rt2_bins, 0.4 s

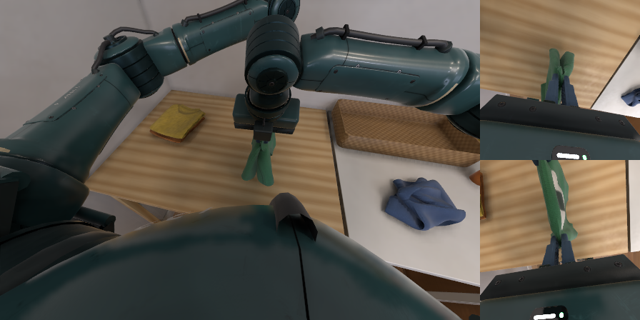R 382 34 1002, 34 0 -94, 6 -100 2, 7. L 527 43 1000, 0 -3 -100, 7 -100 3, 8. Base. Head 14 53. Camera 102 18 1275, 59 15 -79, 25 -97 0

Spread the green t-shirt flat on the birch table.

0 134 127 136 118 127 143 238 134 136 136 119 126 144 240 128 128 128 128 128
